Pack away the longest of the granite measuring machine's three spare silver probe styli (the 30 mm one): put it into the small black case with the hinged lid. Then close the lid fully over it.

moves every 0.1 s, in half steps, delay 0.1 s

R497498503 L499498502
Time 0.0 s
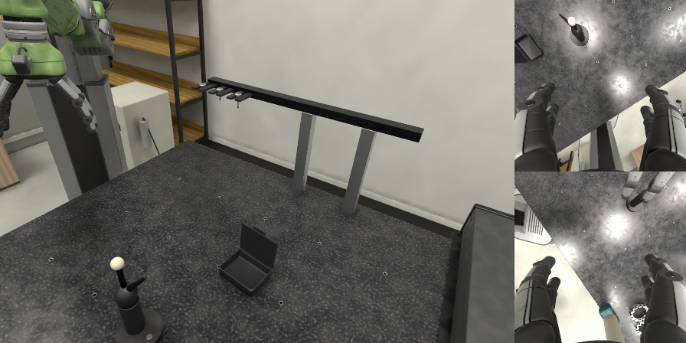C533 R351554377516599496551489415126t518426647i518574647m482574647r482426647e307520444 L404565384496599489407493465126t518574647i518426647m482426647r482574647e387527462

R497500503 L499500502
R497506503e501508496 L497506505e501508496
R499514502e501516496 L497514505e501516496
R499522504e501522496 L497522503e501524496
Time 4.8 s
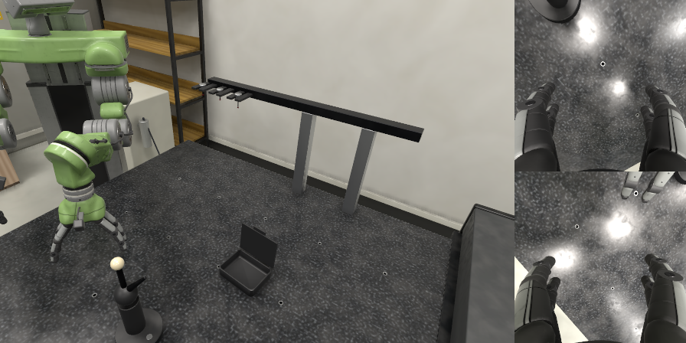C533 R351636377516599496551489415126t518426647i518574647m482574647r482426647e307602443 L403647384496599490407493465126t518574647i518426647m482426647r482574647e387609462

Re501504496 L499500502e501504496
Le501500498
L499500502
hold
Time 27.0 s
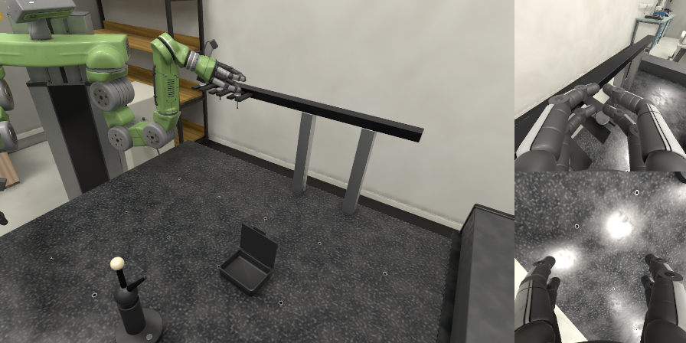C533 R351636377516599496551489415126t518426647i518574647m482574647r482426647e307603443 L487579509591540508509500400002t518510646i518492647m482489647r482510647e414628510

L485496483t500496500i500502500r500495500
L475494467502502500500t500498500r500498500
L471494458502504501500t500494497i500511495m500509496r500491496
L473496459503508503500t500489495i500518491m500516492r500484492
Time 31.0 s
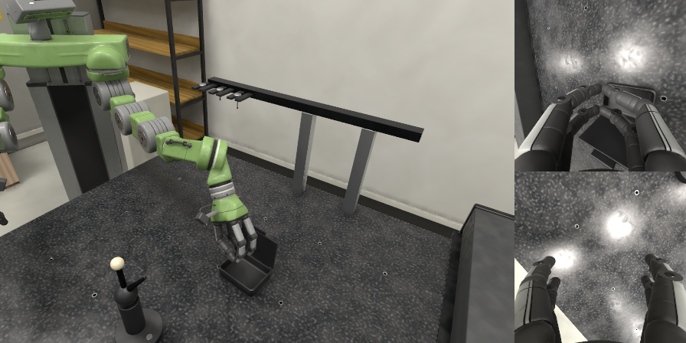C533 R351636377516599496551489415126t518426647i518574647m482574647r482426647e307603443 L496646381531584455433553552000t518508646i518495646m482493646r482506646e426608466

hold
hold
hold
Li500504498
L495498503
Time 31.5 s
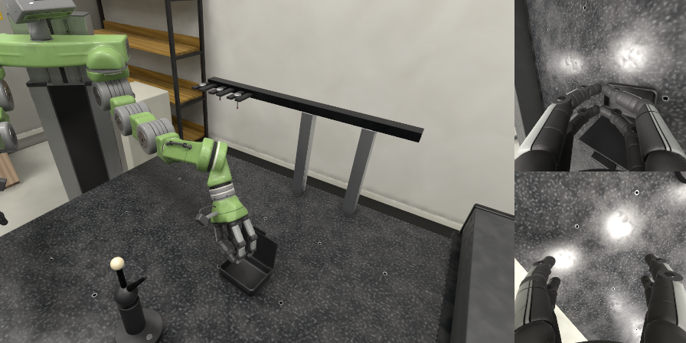C533 R351636377516599496551489415126t518426647i518574647m482574647r482426647e307603443 L496646381531584455433553553000t518508646i518495646m482493646r482506646e426609466

L495496503
hold
hold
hold
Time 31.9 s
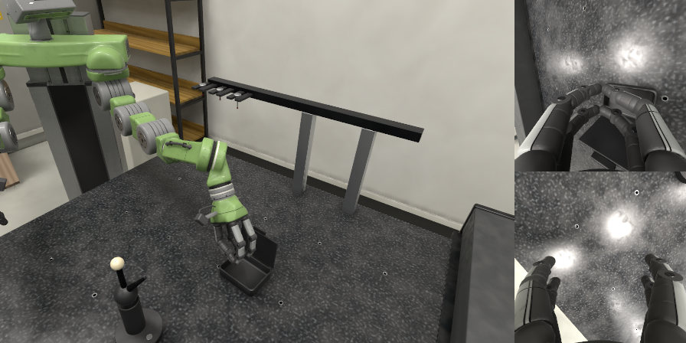C533 R351636377516599496551489415126t518426647i518574647m482574647r482426647e307603443 L496646381531584455433553553000t518508646i518495646m482493646r482506646e426609466

Lt500499499i500502499m500503499r500497499
Lt500509504i500491504m500492504r500508504
Lt500533507i500470506m500469507r500527506
Lt500554504i500447505m500454505r500552505
Lt500552499i500444500m500443499r500554500
Lt500534495i500461497m500462496
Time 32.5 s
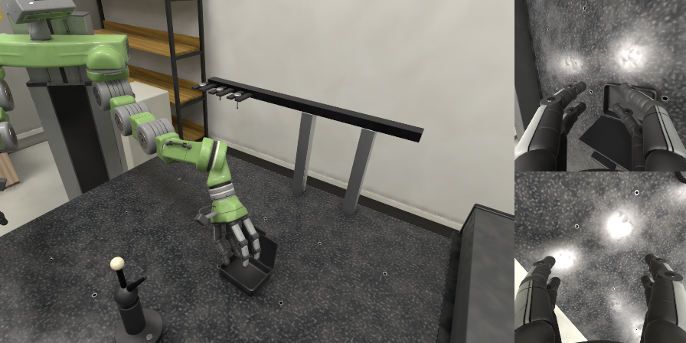C533 R351636377516599496551489415126t518426647i518574647m482574647r482426647e307603443 L496646381531584455433553553091t518557652i518451653m482452653r482549653e426609466

Lt500518495i500474494m500473494r500526494
Li500487495
hold
Li500498498m500498499
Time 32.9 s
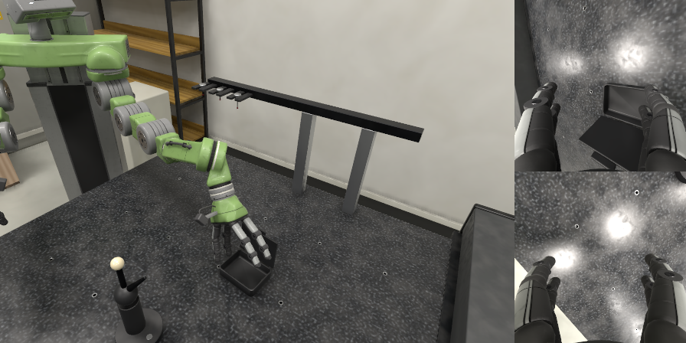C533 R351636377516599496551489415126t518426647i518574647m482574647r482426647e307603443 L496646381531584455433553553126t518574647i518426647m482426647r482573647e426609466

L497492511500496500500t500489499i500506499m500506499r500495499
L497480521498490500500t500487500i500512500m500512500r500489500
L499464535496482501500i500511500r500489500
L498452550497474503500t500492499i500511499m500511499r500490499
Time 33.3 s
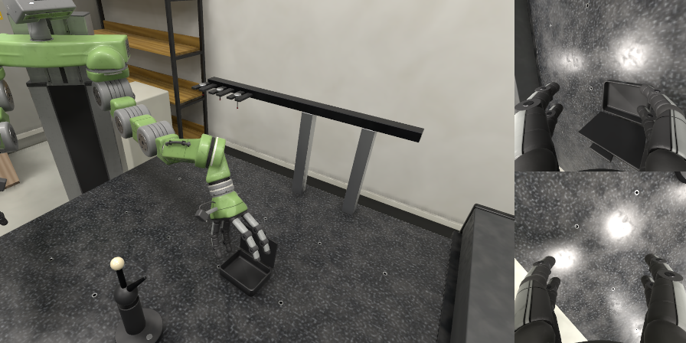C533 R351636377516599496551489415126t518426647i518574647m482574647r482426647e307603443 L496642385534583456429553547111t518562647i518436647m482436647r482564647e425613467

L498444558495468505500t500494500i500511500m500511500r500490500
L500440564493466504500t500495500i500511500m500511500r500490500
L500440566493466504500t500495500i500512500m500512500r500489500
L498442566493464504500t500494500i500512499m500511499r500489500
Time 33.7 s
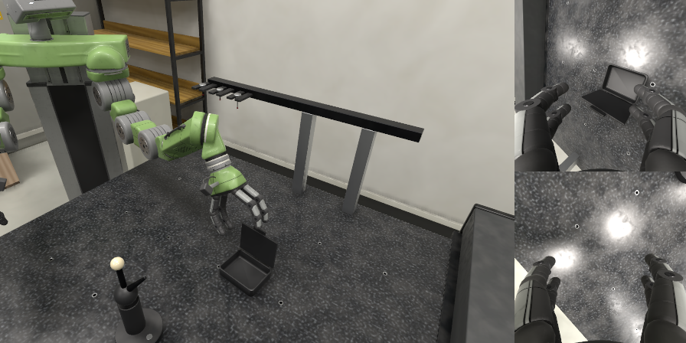C533 R351636377516599496551489415126t518426647i518574647m482574647r482426647e307603443 L496630398542582461419553525091t518556647i518449647m482449647r482553647e424617471

L498444566492464502500t500493500i500511494m500511495r500489497
L498446565492464502500t500492500i500512489m500512489r500489492
L496446567490464502500t500492499i500512485m500513485r500488486
L496448567490464500500t500491495i500511489m500511488r500488486
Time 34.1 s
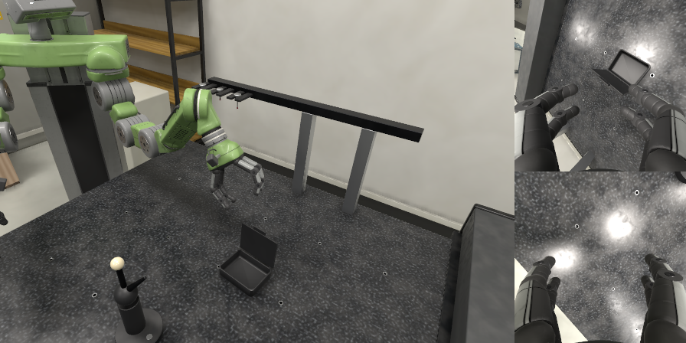C533 R351636377516599496551489415126t518426647i518574647m482574647r482426647e307603443 L496618413550580467415553498066t518546647i518465637m482465637r482538640e423617475

L496450567490464500500t500491492i500505494m500505494r500489491
L494452567488464501500t500491489i500503498m500503498r500496496
L492454568487466499500t500489488i500503499m500503499r500497499
L493456570487466499500t500490492
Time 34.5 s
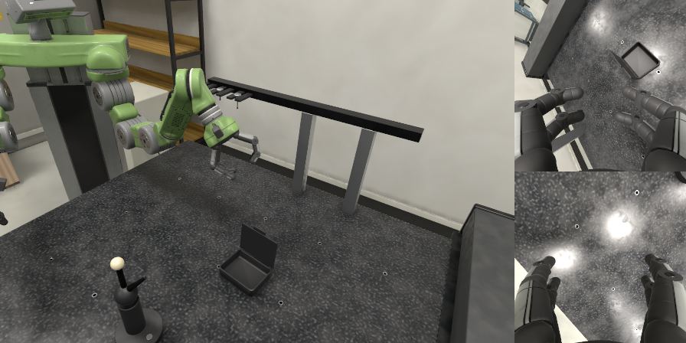C533 R351636377516599496551489415126t518426647i518574647m482574647r482426647e307603443 L496608427558577474419551471047t518534635i518471631m482471631r482529631e422616479

L493456570487466499500t500495500i500505499m500505499r500495499
L493458570487466497500t500495503i500515495m500514495r500485494
L492462568485466498500t500504501i500500501m500500501r500499500
L490462568484466496500t500500496i500497501m500497501r500503501
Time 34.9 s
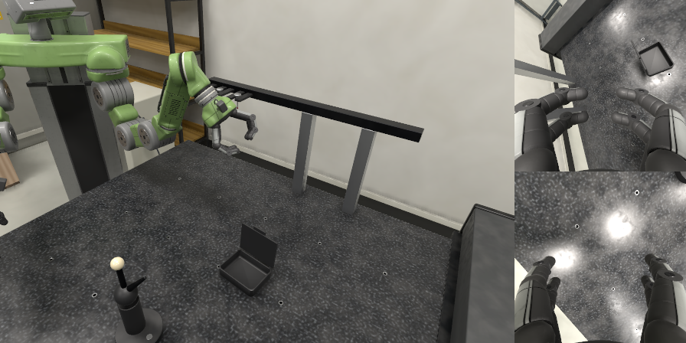C533 R351636377516599496551489415126t518426647i518574647m482574647r482426647e307603443 L495599443565574481431548446031t518528635i518481628m482480628r482519628e420615484

L488464569484468496500t500498496i500493503m500494503r500507503
L489466571484468496500t500497497i500496501m500496501r500504501
L489468571484468494500
L486470569482468494500m500499500
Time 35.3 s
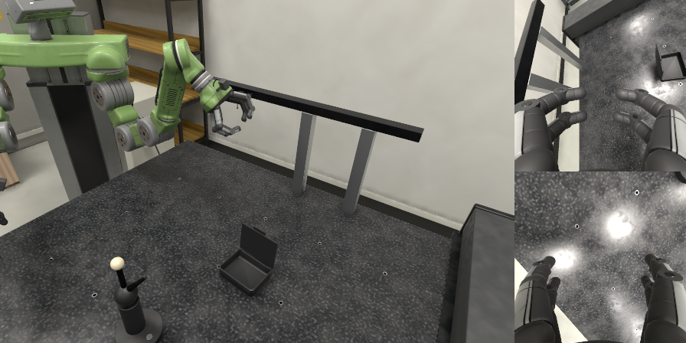C533 R351636377516599496551489415126t518426647i518574647m482574647r482426647e307603443 L493592458572569489448542425038t518527630i518473631m482473631r482526630e418615490

L486472569482470494500e484498527
L487474571482470492500e484500529
L485476572482470492500
L483476572482470492500
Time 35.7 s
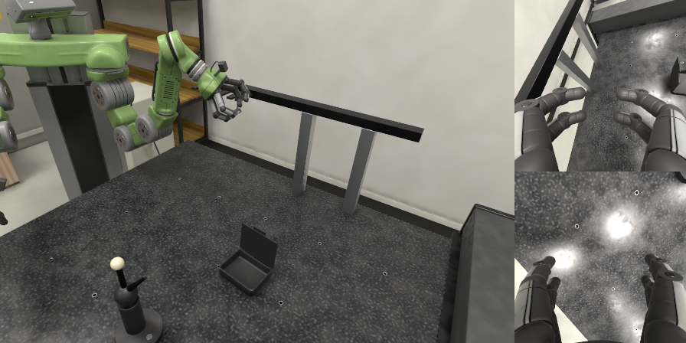C533 R351636378516599496551489415126t518426647i518574647m482574647r482426647e307603443 L490586474577564496469532410038t518527630i518473631m482473631r482527630e414615496

L483478572481472490500
L483480572481472488500
L483482572479472489500
L481484573479472489500
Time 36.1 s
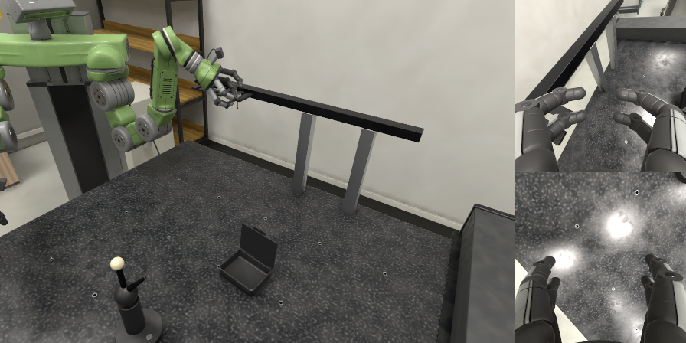C533 R351636377516599496551489415126t518426647i518574647m482574647r482426647e307603443 L487582490582557504491518402038t518527630i518473631m482473631r482527630e412617502

L481486571479474489500
L482488566481476490500
L485490557484480492500
L488492542488486493500
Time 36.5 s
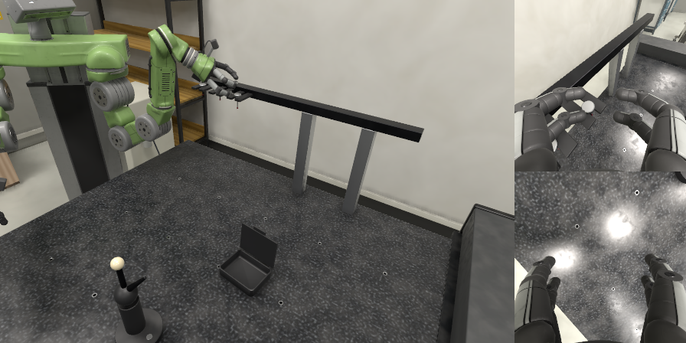C533 R351636378516599496551489415126t518426647i518574647m482574647r482426647e307603443 L484579504585552510510503401038t518527630i518473631m482473631r482527630e410620508

L492494525493490496500
L497498511
L497498503
Le521510486
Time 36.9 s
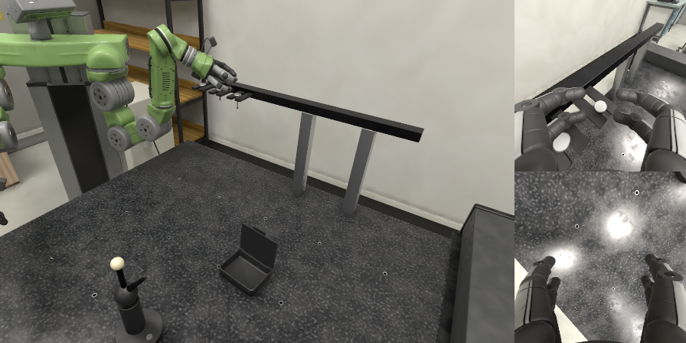C533 R351636377516599496551489415126t518426647i518574647m482574647r482426647e307603443 L483579507586550512514500401038t518527630i518473631m482473631r482527630e410621509

Le524510488
hold
hold
hold
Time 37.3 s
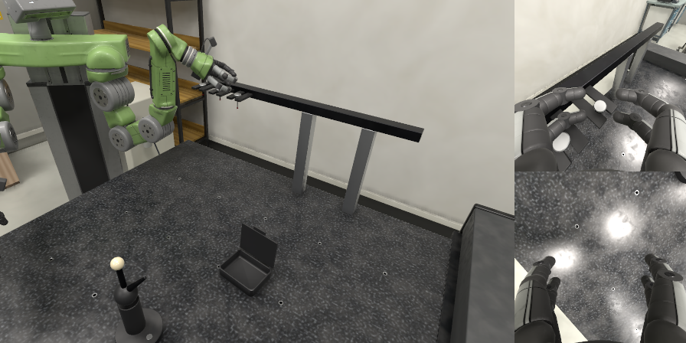C533 R351636377516599496551489415126t518426647i518574647m482574647r482426647e307603443 L483579507586550512514500401038t518527630i518473631m482473631r482527630e412621508

L511506503
L526514506
L531518507
L526518506500500498500
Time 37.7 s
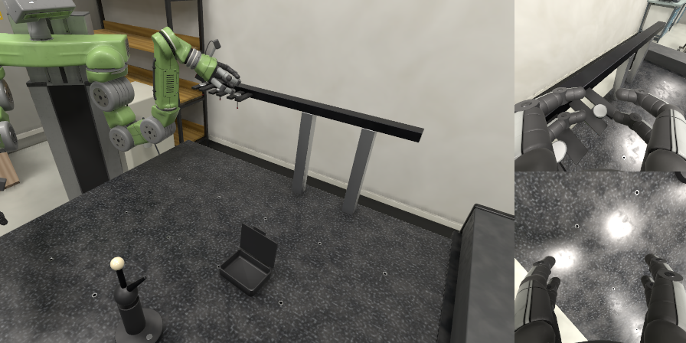C533 R351636377516599496551489415126t518426647i518574647m482574647r482426647e307603443 L488582508585551512514500401038t518527630i518473631m482473631r482527630e414623509

L515516502
L505514503
L500512502
L499510502
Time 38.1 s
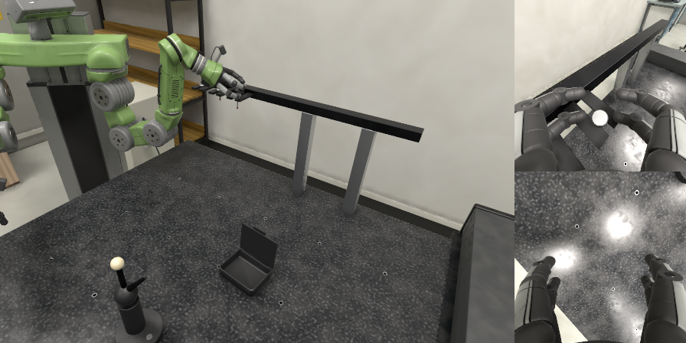C533 R351636377516599496551489415126t518426647i518574647m482574647r482426647e307603443 L491585508586550512514500401038t518527630i518473631m482473631r482527630e415627510

Re501498498 L497506503e507512494
hold
hold
hold
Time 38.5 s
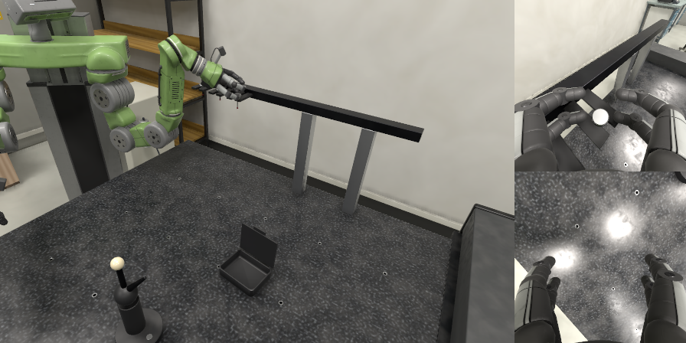C533 R351636377516599496551489415126t518426647i518574647m482574647r482426647e307603443 L490585508586550512514500401038t518527630i518473631m482474630r482527630e416628509

L498500500
L500498500m500499501
hold
hold
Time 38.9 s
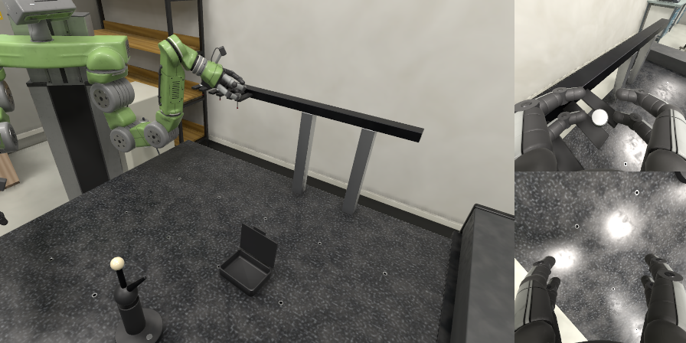C533 R351636377516599496551489415126t518426647i518574647m482574647r482426647e307603443 L491585508586550512514500401038t518527630i518473631m482473631r482527630e416627509

L497498503
hold
Lt500497500i500503500m500502500r500498500
Lt500495500i500505500m500505500r500495500
Li500505500
Li500505500m500505500r500495501
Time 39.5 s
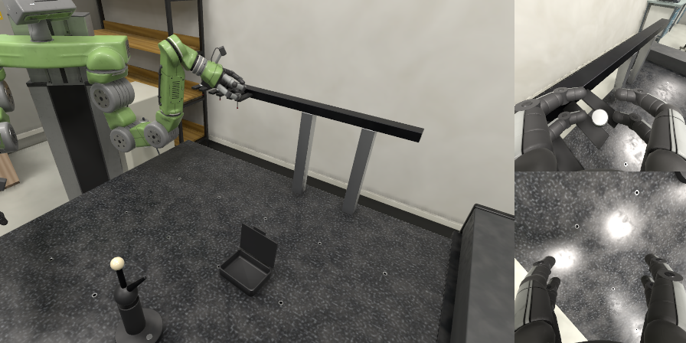C533 R351636377516599496551489415126t518426647i518574647m482574647r482426647e307603443 L490585508586550512514500401032t518524630i518476631m482475631r482524630e416627509

Lt500498501i500505500m500505500r500495501
Li500505500m500505500r500495500
Lt500497500i500505500m500505500r500495500
Lt500496500i500505500m500505500r500494500
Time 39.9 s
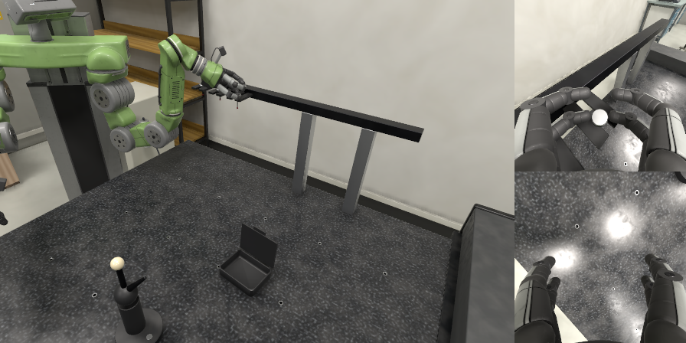C533 R351636377516599496551489415126t518426647i518574647m482574647r482426647e307603443 L490585508586550512514500401024t518521631i518482631m482481631r482519631e416627509

Lt500496500i500505500m500500499r500500499
Lt500496500i500505500m500500499r500500499
Lt500496500i500505500
Lt500496500i500505500
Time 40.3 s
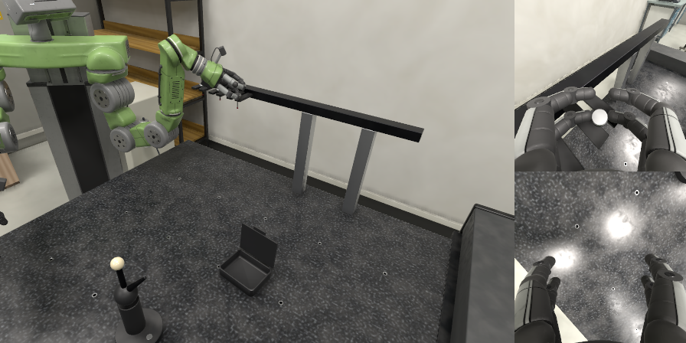C533 R351636377516599496551489415126t518426647i518574647m482574647r482426647e307603443 L491585508586550512514500401014t518516631i518487631m482481631r482519631e416627509

Lt500496500i500505500
Lt500496500i500505500
Lt500497500i500505500
Lt500497500
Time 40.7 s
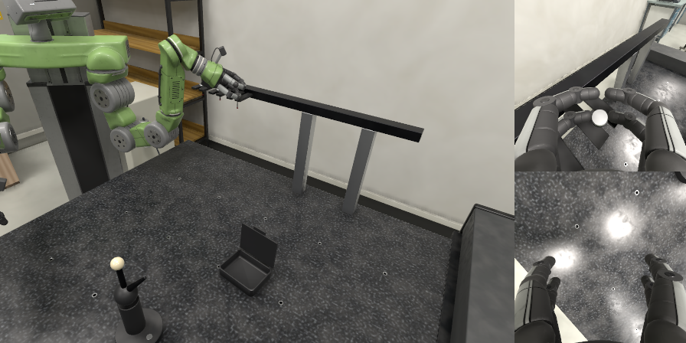C533 R351636377516599496551489415126t518426647i518574647m482574647r482426647e307603443 L491585508586550512514500401003t518512631i518493631m482481631r482519631e416627509

Lt500497500
Lt500497500
Lt500496500
hold
Lt500496499
Lt500500498i500504498m500503499r500497499
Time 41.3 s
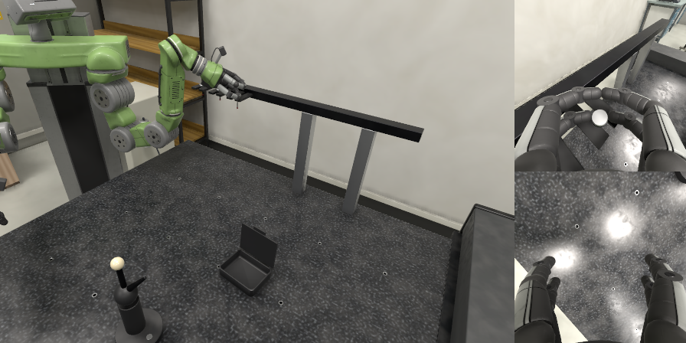C533 R351636377516599496551489415126t518426647i518574647m482574647r482426647e307603443 L491585508586550512514500401000t518507631i518494632m482481631r482519631e416627509

Lt500500498i500505497m500504499r500496499
Lt500499498i500506497
hold
Li500504498
Lr500496498
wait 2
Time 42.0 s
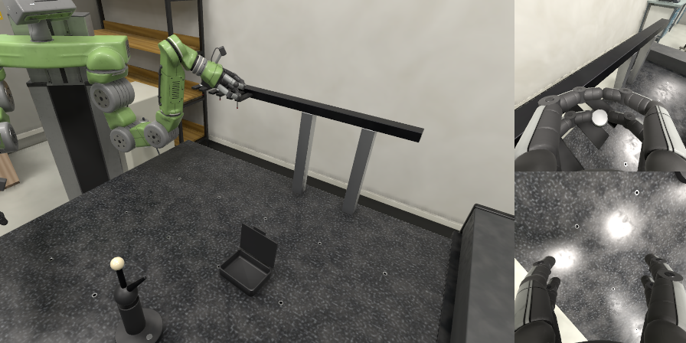C533 R351636377516599496551489415126t518426647i518574647m482574647r482426647e307603443 L491585508586550512514500401000t518508631i518496631m482481631r482518630e416627509

Lm500504498
Lt500498499i500503498
hold
hold
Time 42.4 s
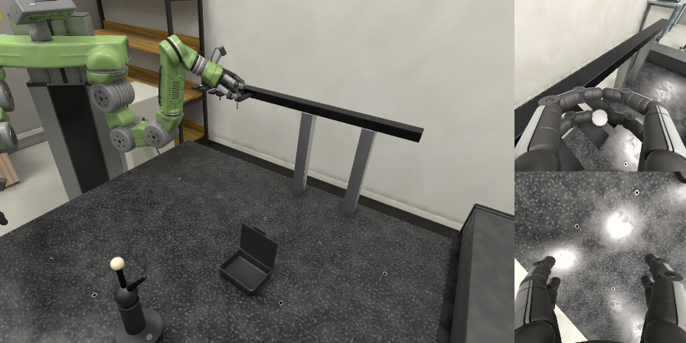C533 R351636377516599496551489415126t518426647i518574647m482574647r482426647e307603443 L491585508586550512514500401000t518509630i518496630m482482630r482518630e416627509

hold
hold
Lt500499499
hold
Li500502498
hold
hold
hold
Lt500499499
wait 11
L496488501
L496478501
L499474502
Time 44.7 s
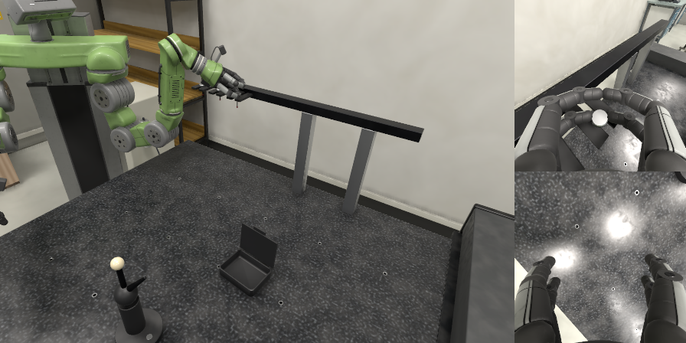C533 R351636377516599496551489415126t518426647i518574647m482574647r482426647e307603443 L490583508586550512514500401000t518509630i518496630m482482630r482518630e416626509

L499476502
L497484503
hold
Lt500498499
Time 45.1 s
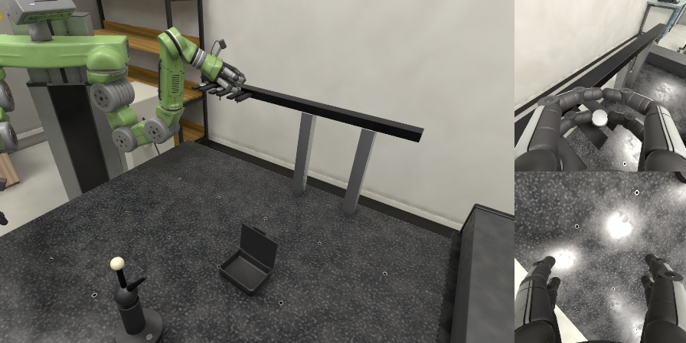C533 R351636377516599496551489415126t518426647i518574647m482574647r482426647e307603443 L490580508586550512514500401000t518509630i518496630m482482630r482518630e417623509

hold
hold
hold
L498498500
hold
L498498500
hold
Lt500499499
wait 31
L486498485i500503499
L476498469
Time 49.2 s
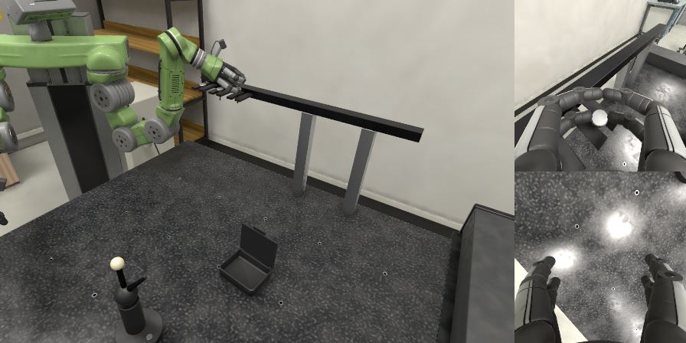C533 R351636377516599496551489415126t518426647i518574647m482574647r482426647e307603443 L490580508586550512514500401000t518509630i518496630m482481630r482518630e416623508

L471496458502502500500
L472496453502508501500
L480498462503514505500
L491500471505520505500
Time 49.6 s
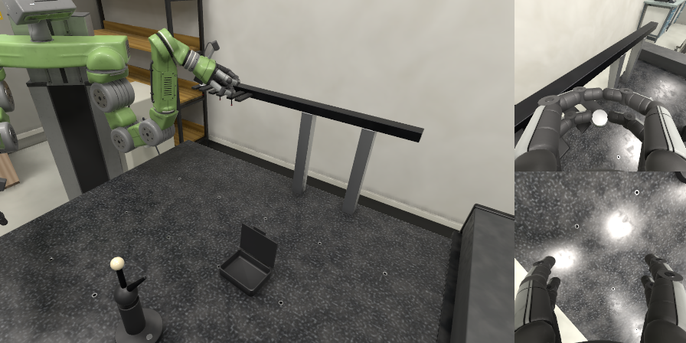C533 R351636377516599496551489415126t518426647i518574647m482574647r482426647e307603443 L485580498586550510510502401000t518509630i518496630m482482630r482518630e413622503

L498504468506526507500
L503506462508530508500
L507510455510532508500
L510512448510534508500e512492497
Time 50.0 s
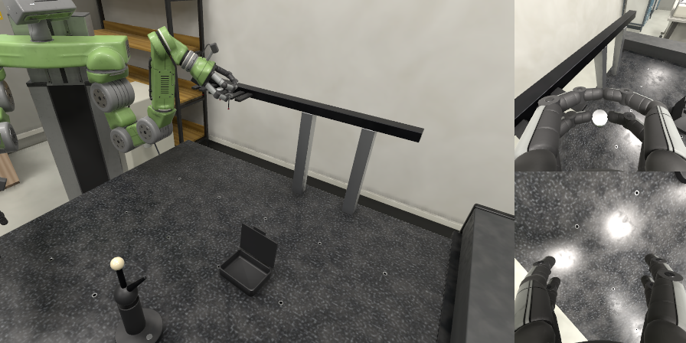C533 R351636378516599496551489415126t518426647i518574647m482574647r482426647e307603443 L485582489583555496490508401000t518509630i518496630m482482630r482518630e412620504

L514514441510534508500i500502499e516494490
L516518434510534508500e517496485
L517522430512532505500
L518524425512532505500
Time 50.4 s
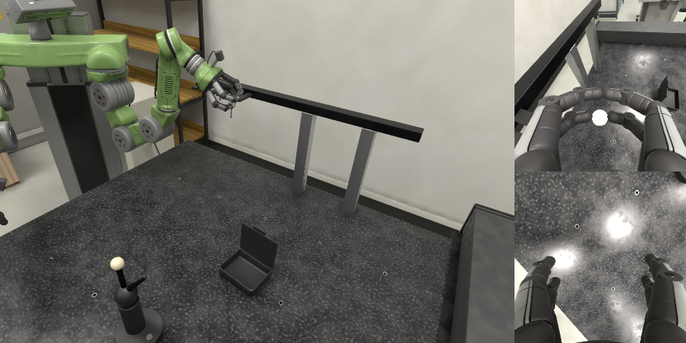C533 R351636378516599496551489415126t518426647i518574647m482574647r482426647e307603443 L489586475577561481465515408000t518509630i518496630m482482630r482518630e416619501

L519526421514534505500
L519528419513534503500
L518532415513532503500
L517534411513532503500e518502465
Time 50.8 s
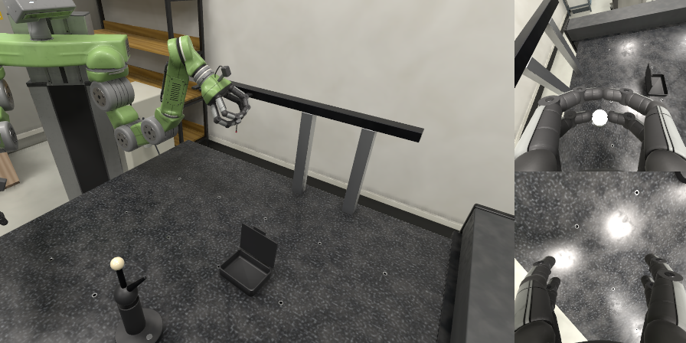C533 R351636377516599496551489415126t518426647i518574647m482574647r482426647e307603443 L494593457568567469443522421000t518509630i518496630m482482630r482518630e420618495

L515536412513532501500e519504462
L515538410514532499500e516504463
L513538412514532499500e513500462
L511540411514532499500e511498462
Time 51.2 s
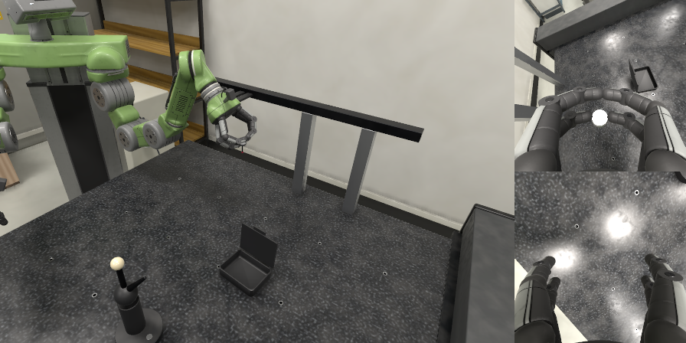C533 R351636377516599496551489415126t518426647i518574647m482574647r482426647e307603443 L497602436559572462425529440000t518509630i518496630m482482630r482518630e423617487

L509542411514530497500e507498463
L507546412514530497500e507498461
L503546415515532494500e505496462
L503548415515532492500e505492462
